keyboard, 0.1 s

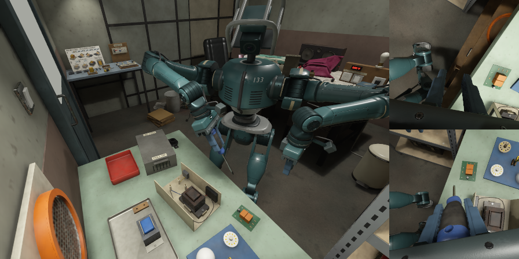R 72 406 499, 44 87 -23, -44 -1 -90, 32. L 324 490 458, 1 100 1, -68 1 -74, 26. Base. Camera 662, -2 56 83, 100 3 0

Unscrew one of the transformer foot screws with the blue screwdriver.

R> a10 f1 s20 i2 q1 j5 x32
